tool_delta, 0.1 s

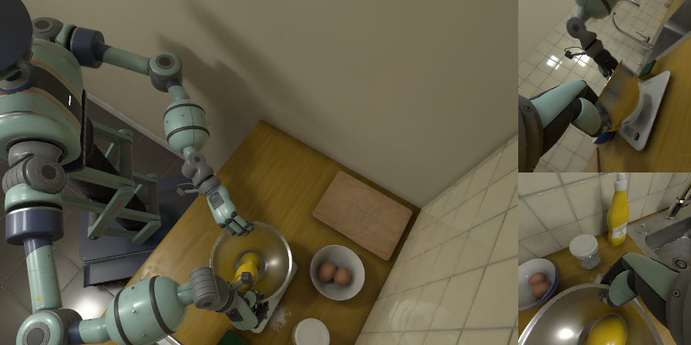R 10 910 84, 41 80 45, 24 38 -89, 4, tips 13 39 123, 22 57 124, 3 60 126, -12 55 122. L -42 914 262, 61 73 -32, -23 55 81, 0, tips 15 -36 124, 20 -49 124, 5 -53 124, -12 -59 122. Camera 1026, 0 90 43, 100 0 0

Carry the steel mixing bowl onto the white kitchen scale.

R486519492497502506496t505521491i499489496m502492496r500500500 L509489509504503504500t506473489i500508497m500510494r500508497
